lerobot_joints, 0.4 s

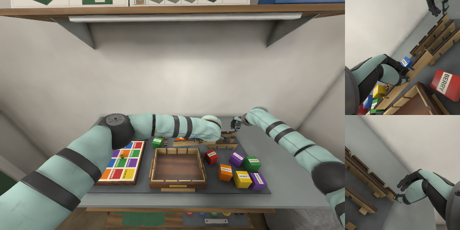R joints 67 48 -44 54 76 -62 30, 712 -340 70, 5 0 -100, 100 5 5, 17, tips 13 24 105, 20 54 105, 5 54 105. L joints 104 13 -89 69 83 -87 115, 573 -108 105, 5 2 -100, -100 -5 -5, 1, tips 13 -32 105, 20 -46 106, 5 -45 106. Torso joints 235. Base. Camera 160 2 538, 83 5 -56, 6 -100 -1
{"right_j1.pos": 67.1, "right_j2.pos": 48.4, "right_j3.pos": -43.7, "right_j4.pos": 54.0, "right_j5.pos": 76.3, "right_j6.pos": -62.1, "right_j7.pos": 30.5, "right_grip.pos": 21, "right_thumb_x.pos": 13.0, "right_thumb_y.pos": 24.2, "right_thumb_z.pos": 104.7, "right_index_x.pos": 20.0, "right_index_y.pos": 53.8, "right_index_z.pos": 105.5, "right_middle_x.pos": 5.4, "right_middle_y.pos": 53.9, "right_middle_z.pos": 105.4, "left_j1.pos": 103.5, "left_j2.pos": 12.6, "left_j3.pos": -88.7, "left_j4.pos": 69.2, "left_j5.pos": 83.3, "left_j6.pos": -86.9, "left_j7.pos": 115.0, "left_grip.pos": 1, "left_thumb_x.pos": 12.9, "left_thumb_y.pos": -32.1, "left_thumb_z.pos": 104.9, "left_index_x.pos": 20.0, "left_index_y.pos": -46.1, "left_index_z.pos": 105.6, "left_middle_x.pos": 5.5, "left_middle_y.pos": -45.3, "left_middle_z.pos": 106.0, "t1.pos": 234.8, "forward.pos": 0.0, "left.pos": 0.0, "turn_left.pos": 0.0}

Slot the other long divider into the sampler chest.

{"right_j1.pos": 67.1, "right_j2.pos": 48.2, "right_j3.pos": -43.6, "right_j4.pos": 53.6, "right_j5.pos": 76.5, "right_j6.pos": -61.9, "right_j7.pos": 30.1, "right_grip.pos": 21, "right_thumb_x.pos": 13.1, "right_thumb_y.pos": 24.0, "right_thumb_z.pos": 104.8, "right_index_x.pos": 20.0, "right_index_y.pos": 53.7, "right_index_z.pos": 105.5, "right_middle_x.pos": 5.4, "right_middle_y.pos": 53.8, "right_middle_z.pos": 105.4, "left_j1.pos": 108.1, "left_j2.pos": 22.4, "left_j3.pos": -94.2, "left_j4.pos": 97.5, "left_j5.pos": 88.9, "left_j6.pos": -98.2, "left_j7.pos": 133.6, "left_grip.pos": 0, "left_thumb_x.pos": 13.7, "left_thumb_y.pos": -39.7, "left_thumb_z.pos": 102.4, "left_index_x.pos": 19.3, "left_index_y.pos": -43.0, "left_index_z.pos": 104.6, "left_middle_x.pos": 5.0, "left_middle_y.pos": -40.8, "left_middle_z.pos": 103.9, "t1.pos": 235.4, "forward.pos": -0.1, "left.pos": 0.0, "turn_left.pos": 0.0}
